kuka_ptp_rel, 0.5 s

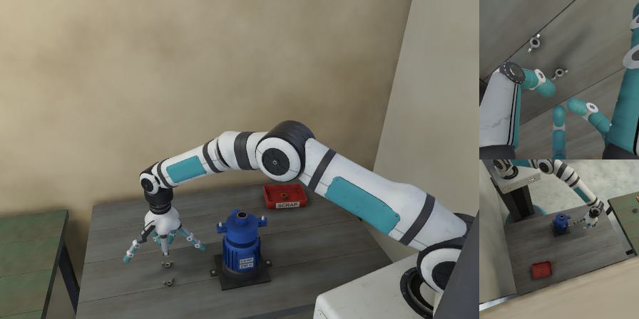R joints -34 65 58 0 57 47, 636 396 81, 0 0 -100, 98 -21 0, 24, tips 0 -21 131, 110 -36 131, 11 16 131, -12 16 131, -108 -35 133. Torso joints 741. Base. Camera -203 558 890, 77 -37 -52, -43 -90 1

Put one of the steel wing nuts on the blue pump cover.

PTP_REL {A1 -0.19, A2 7.34, A3 -4.32, A4 -0.45, A5 -3.14, A6 2.81}
GRIP(26.6)
SET_thumb({thumb_x 0.0, thumb_y -2.9, thumb_z 2.8})
SET_index({index_x 5.0, index_y -1.5, index_z -4.6})
SET_middle({middle_x 2.9, middle_y 3.2, middle_z 2.8})
SET_ring({ring_x -1.9, ring_y 3.3, ring_z 2.8})
SET_little({little_x -3.5, little_y -0.8, little_z -3.0})
